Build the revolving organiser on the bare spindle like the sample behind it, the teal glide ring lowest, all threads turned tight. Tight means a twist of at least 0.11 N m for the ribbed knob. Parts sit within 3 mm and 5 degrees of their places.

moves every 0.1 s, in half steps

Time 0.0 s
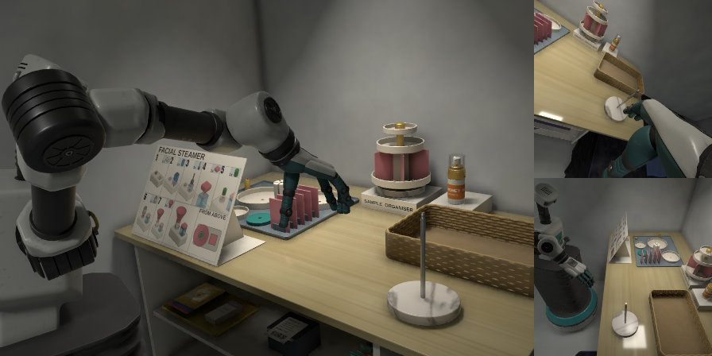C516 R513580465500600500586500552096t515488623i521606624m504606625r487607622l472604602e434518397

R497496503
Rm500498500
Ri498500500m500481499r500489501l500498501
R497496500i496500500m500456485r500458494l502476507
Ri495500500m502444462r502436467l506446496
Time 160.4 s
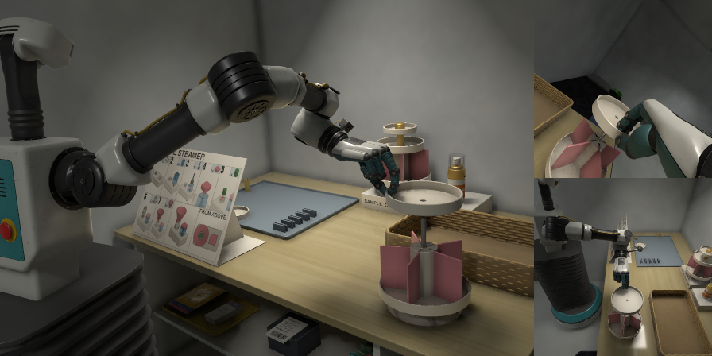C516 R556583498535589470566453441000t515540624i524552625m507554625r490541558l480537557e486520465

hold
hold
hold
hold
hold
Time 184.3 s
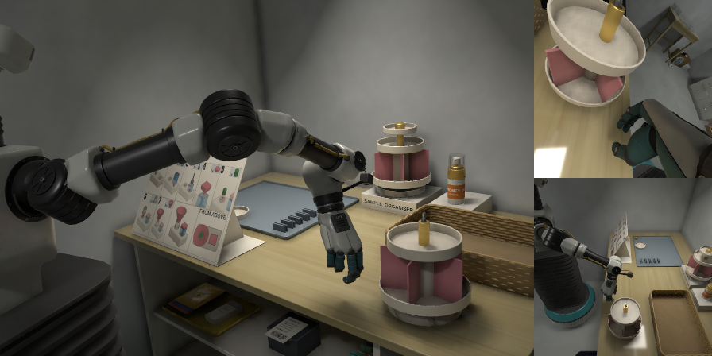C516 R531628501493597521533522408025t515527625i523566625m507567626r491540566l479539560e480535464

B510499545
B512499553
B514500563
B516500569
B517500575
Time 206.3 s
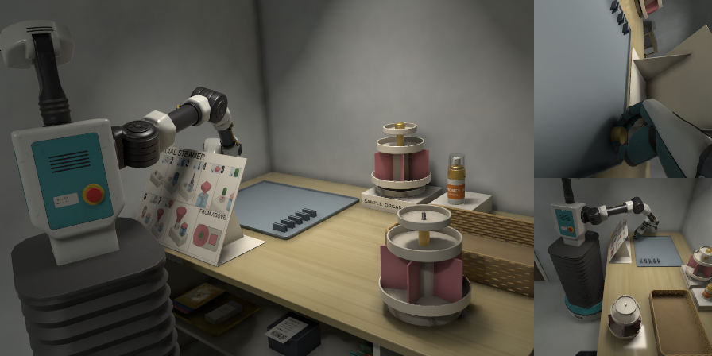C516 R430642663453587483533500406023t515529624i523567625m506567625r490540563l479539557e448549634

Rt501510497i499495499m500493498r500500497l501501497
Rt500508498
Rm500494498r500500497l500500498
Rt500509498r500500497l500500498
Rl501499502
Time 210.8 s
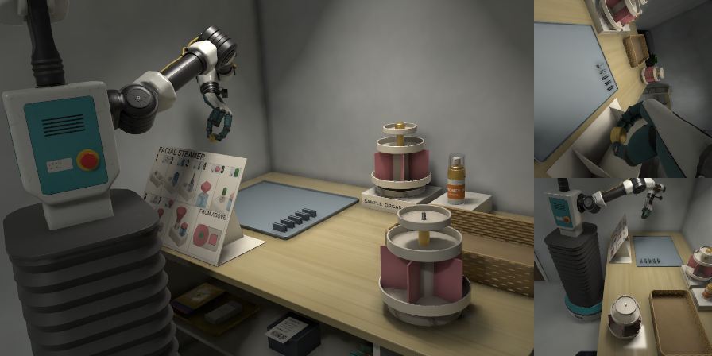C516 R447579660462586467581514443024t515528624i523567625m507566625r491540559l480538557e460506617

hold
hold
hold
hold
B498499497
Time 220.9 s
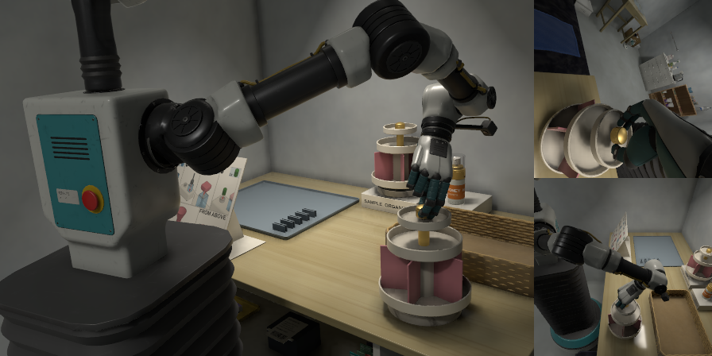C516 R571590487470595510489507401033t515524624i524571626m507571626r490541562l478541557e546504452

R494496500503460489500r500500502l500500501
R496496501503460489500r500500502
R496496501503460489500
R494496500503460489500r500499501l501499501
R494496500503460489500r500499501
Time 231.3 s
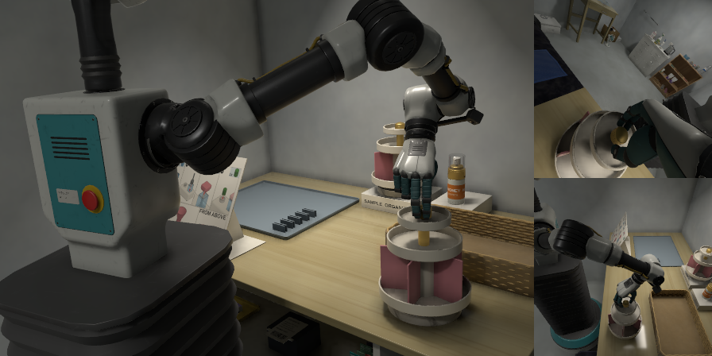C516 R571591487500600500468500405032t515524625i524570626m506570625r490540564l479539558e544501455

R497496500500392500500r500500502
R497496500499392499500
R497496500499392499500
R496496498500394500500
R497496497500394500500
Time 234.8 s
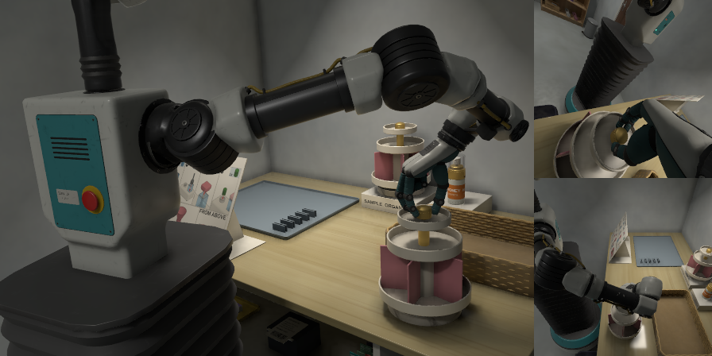C516 R571590487500600500400500501025t517526625i524565626m506567625r490542558l478541552e549515436

R497496503501416499500t500497500i500504500m500504500
R496496501499396499500m500502500
R497496500497390500500
R499498499497390500500t499500500i500502500m500499500r500500501l500499501
R499498499500392500500r500499504l501498503
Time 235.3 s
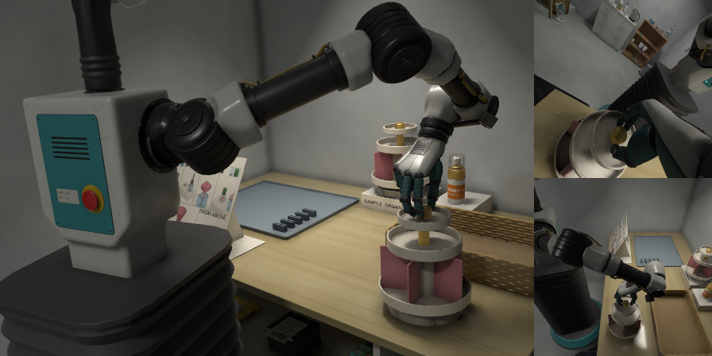C516 R571590487500600500430500429031t517524625i524570626m506569625r490542558l478541553e546506453

R497496497500392500500i499500499
R496494498500392500500r500499504l501498503
R496494498500394500500r500500504l500499503
R497496500500394500500m500501500r500500504l500500502
R497496500500392500500r500500502l500500502
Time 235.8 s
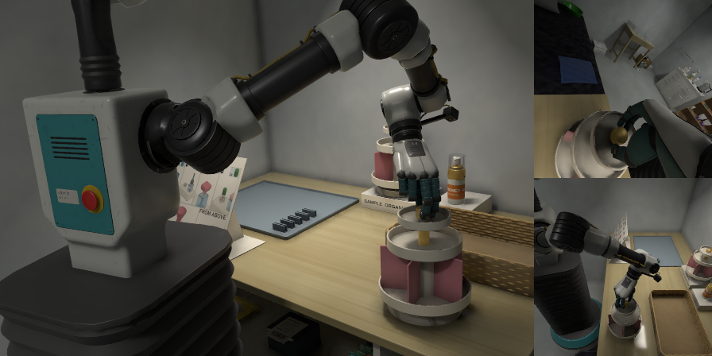C516 R571590487500600500513500401031t516524625i523569625m506569625r490540564l478539558e542496454

R497496500499392499500r500500502
R497496500500392500500r500500501l500500502
R497498500500400500500
R497498500501434499500
R497496500500472497500
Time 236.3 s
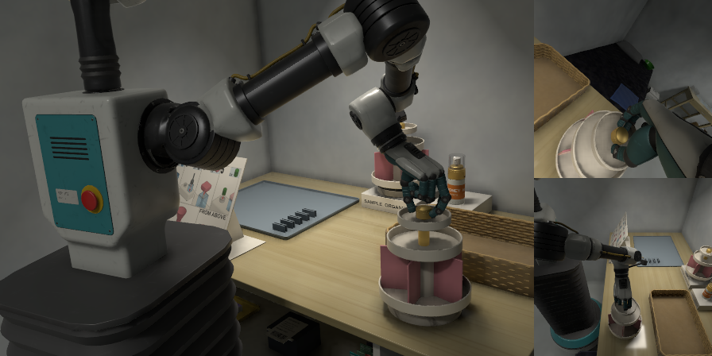C516 R570591487499600501582501442031t516524625i523569625m506570625r490540566l478539560e542498437

R499496501l501500500
hold
hold
R499496499500504500500t499506499i500496500m500495500
R499496499500506500500
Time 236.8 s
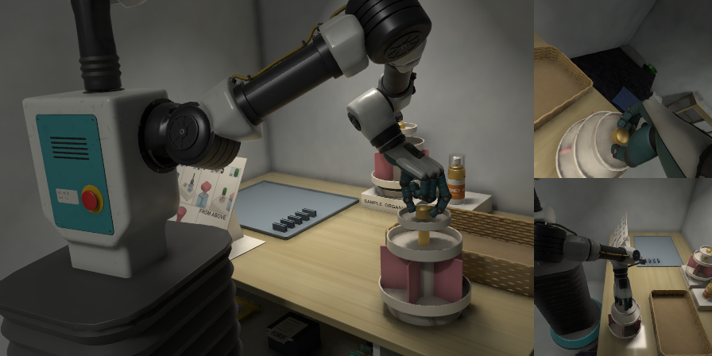C516 R570590487500600500583500444029t516525625i523569625m506569625r490540566l479539560e542498436

R499498499500512500500t499506500i500496500m500495500
R497498500500524500500t500499500i500496500m500501500
R497496500500560500500t500504499i500499500m500498499
R497496500500596500500t501508498i500498499m500496498r500500497l500500498
R497496503500616500500t501508498i500499499m500496499l501500497
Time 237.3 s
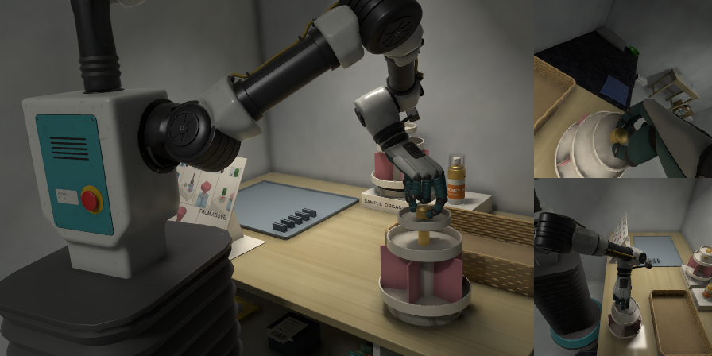C516 R570590487500600500556500417025t514526624i524566625m507566625r490540566l479539559e541494448

R499496501500622500500t502508498i499497499r500500497
R499496499500624500500i499496499m500496499r500500497l501500497
R499496499500622500500r500500497
R497496500503622500500l500500498
R497496500503622500500r500500497l500501498
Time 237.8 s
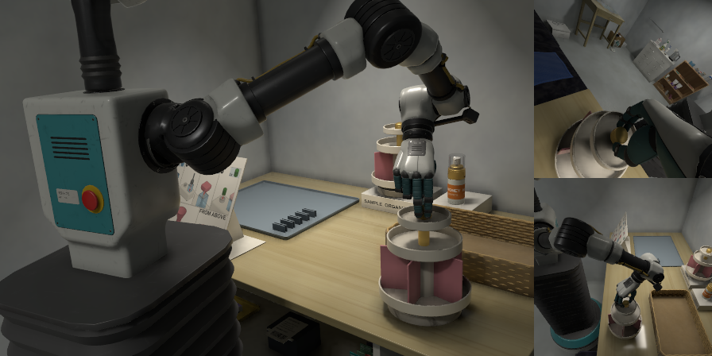C516 R571591487500600500457500410024t515528624i524567625m507567625r490540561l479539555e544502456

R497496500503624500500
R497496500500624500500
R496496498500624500500r500501499l500501499
R496496498500618500500
R496494498500578500500
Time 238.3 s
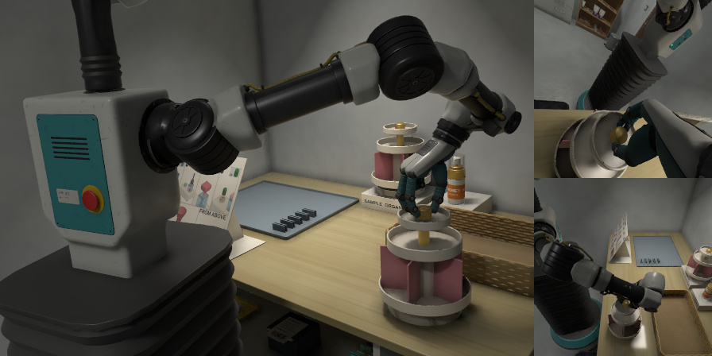C516 R571591487500600500400500490024t516527624i524566625m507566625r490541558l479541553e549513439

R494494500500534500500t500507499r500501499l500501499
R496496501
hold
hold
R497496500500494500500t500504499i500498500m500498500
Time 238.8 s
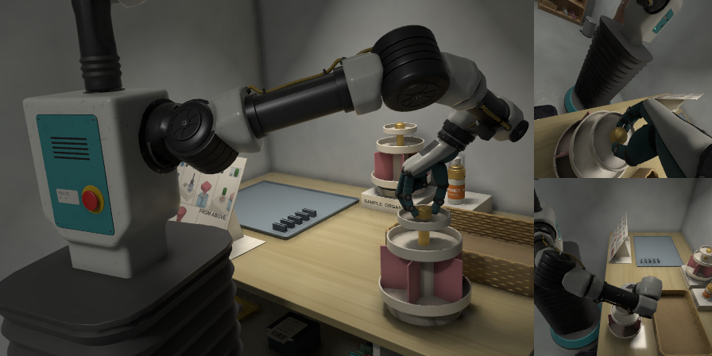C516 R571591487500600500400500505024t516527625i524566625m507566625r490542558l478542552e549515435

R497496500500482500500t499500500i500499500m500501500
R497496500500450500500t500498500i500502500m500502500
R497496500500416500500t500497500i500503500m500503500
R497496500500396500500
R496496501500392500500i500501500
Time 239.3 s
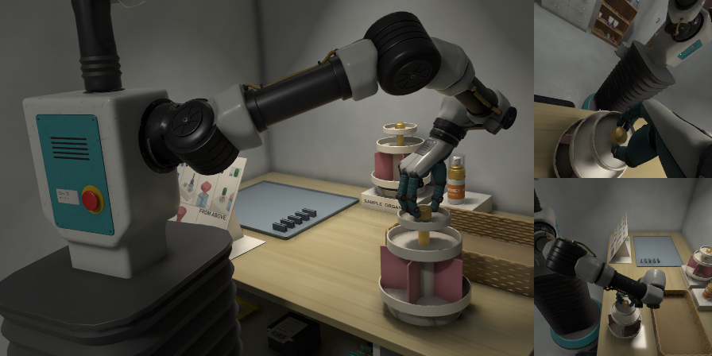C516 R571590487500600500409500459030t515524625i524569625m507569626r490542558l478542552e548509447

R496496498500392500500r500499503l501498502
R496496498500392500500r500498503l501498503
R497496497500392500500
R497496500500392500500t500501500r500499503l500499502
R497496500499394499500
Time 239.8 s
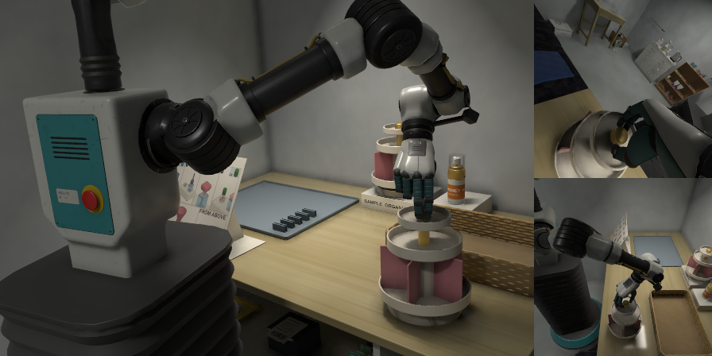C516 R571591487500600500477500403031t515524625i524569625m507569626r490540561l479539555e543500456

R497496500499392499500l500500502
R497496500500392500500r500500502l500500502
R497496497500392500500r500500502
R497496497500394500500l500500502
R497496500500400500500r500500502
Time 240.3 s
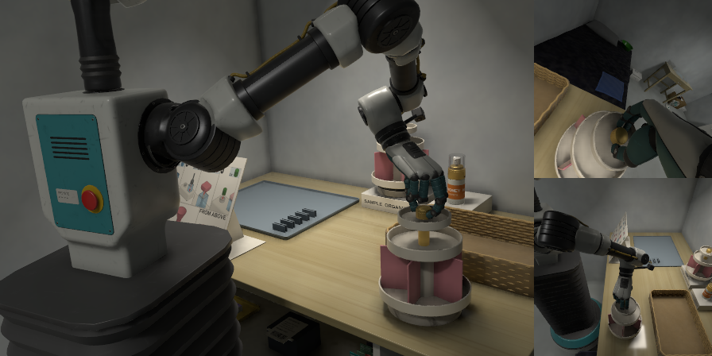C516 R570590487500600500556500417030t516524625i524569625m507569626r491539564l478539557e541494445

R497496503501434499500l500500502
Rr500501501
hold
hold
R499498501499504499500t499505500i500495500m500494500
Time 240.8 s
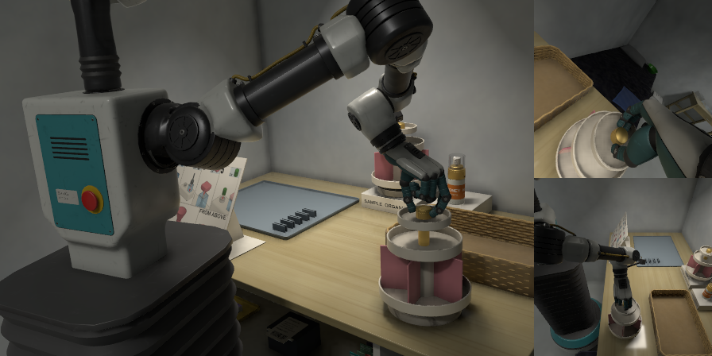C516 R570590487500600501583500444030t516524625i524569625m507569626r491540566l478539560e542498436

R499500499499506499500
R499500499500512500500t500505500i500495500m500499500
R497500500500524500500t500503499i500499500m499498499
R497498500500560500500t500507498i499498499m499496498r500500499l501500499
R497498500500596500500r500500497l501500497
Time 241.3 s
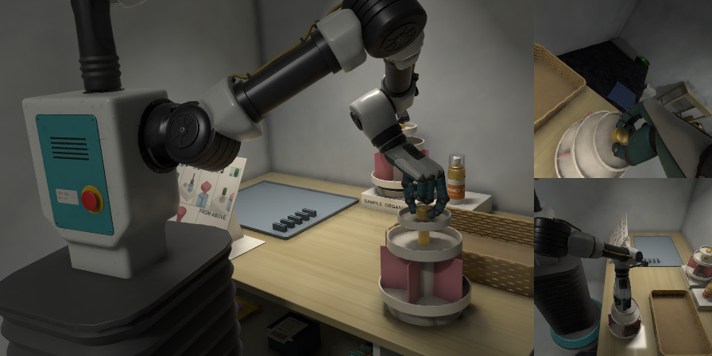C516 R570591487500600500571500429024t515527625i524565626m506566626r491540566l479539559e541495443

R499496501500618500500
R499496501500622500500i500497499r500500497
R499496499501624501500t501507498r499500497l500500498
R497496500501624501500l500500498
R497496500503622500500m500495498r500500497l500501498
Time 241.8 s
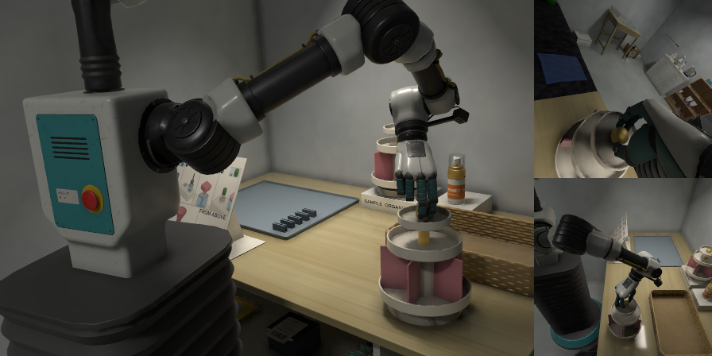C516 R571591487500600500476500403023t514528624i524565625m506566626r490540561l479539555e543500456

R497496500500622500500t502507499l501501498
R496496498500624500500i499496499r500501498
R496496498500624500500m500495499l500501498
R496496498501624499500
R496496498501614499500t500505499i499497499m500497499r500501499
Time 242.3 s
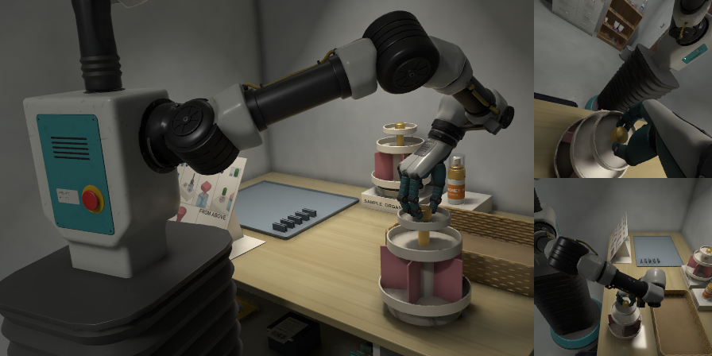C516 R571591487500600500404500471023t515528624i524566625m506566626r490541558l479541553e548511444

R496496501500578500500r500501500l500500501
R496496501
Rr500500501
hold
hold
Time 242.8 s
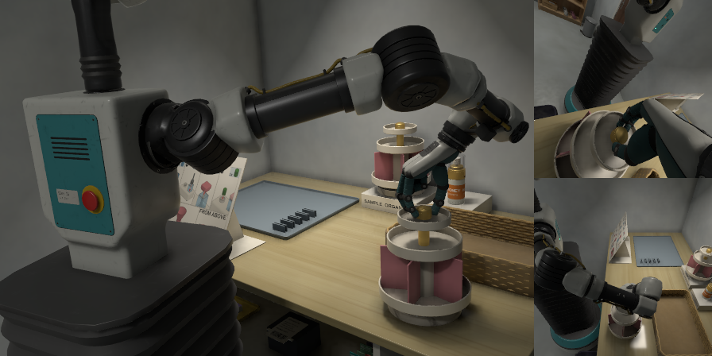C516 R571591487500600500400500505024t516527625i524566625m506566625r490541559l478541554e549515435

R497494500500494500500t500503500i500499500m500499500
R497494500501482499500t499500500i500499500m500500501
R497496500501450499500t500498500i500502500m500502500
R497496500500416500500t499497500i500503500m500503500
R496496501497398500500
